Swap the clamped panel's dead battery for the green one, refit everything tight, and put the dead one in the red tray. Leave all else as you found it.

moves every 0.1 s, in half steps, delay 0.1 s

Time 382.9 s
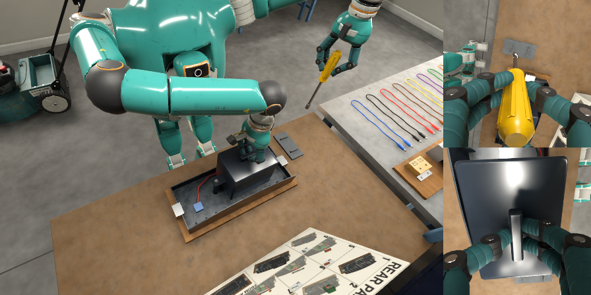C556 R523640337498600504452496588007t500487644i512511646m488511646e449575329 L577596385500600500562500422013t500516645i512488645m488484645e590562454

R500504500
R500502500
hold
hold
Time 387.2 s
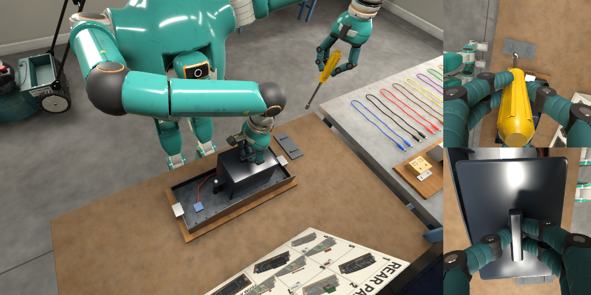C556 R523640337498600504453496588007t500487644i512511646m488511646e450575329 L577596385500600500562500422013t500516645i512488645m488484645e590562454

hold
R500494500
R500494500
hold
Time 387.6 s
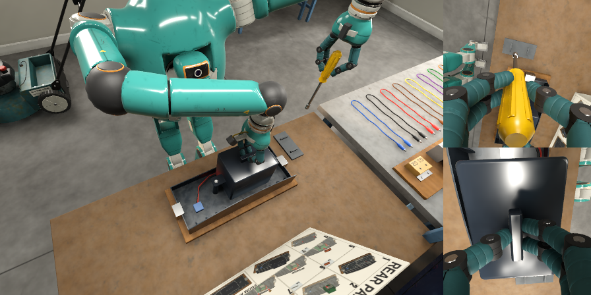C556 R523640337498600504453496588007t500487644i512511646m488511646e450575329 L577596385500600500562500422013t500516645i512488645m488484645e590562454

hold
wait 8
R502500502
hold
R502498500500498502500
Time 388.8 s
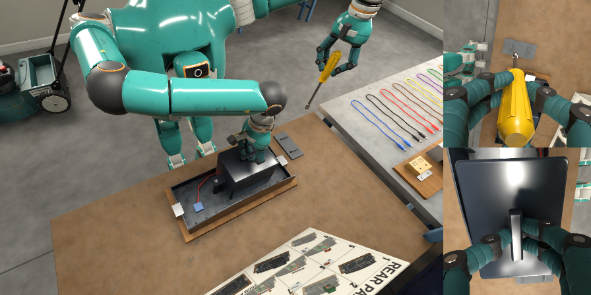C556 R523640337498600504453496588007t500487644i512511646m488511646e450575329 L577596385500600500562500422013t500516645i512488645m488484645e590562454

R502498500
hold
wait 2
R500500502
hold
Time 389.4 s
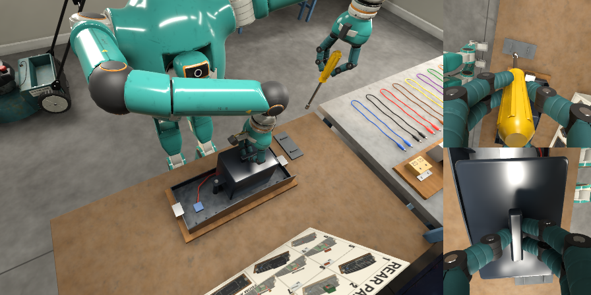C556 R523640337497600503452496588007t500487644i512511646m488511646e451575329 L577596385500600500562500422013t500516645i512488645m488484645e590562454

hold
R500500500
R500502500
R500502500
R500502502
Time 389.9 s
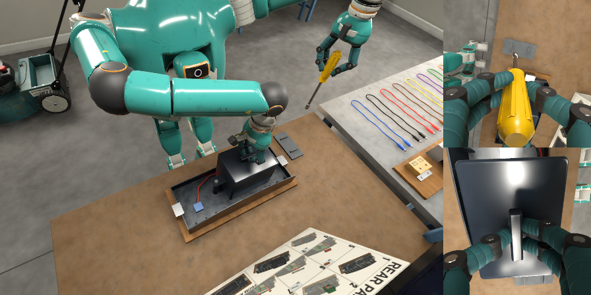C556 R523640337497600504452496588007t500487644i512511646m488511646e451575329 L577596385500600500562500422013t500516645i512488645m488484645e590562454

R500504502
hold
hold
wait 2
R500500500500502498500e496494500
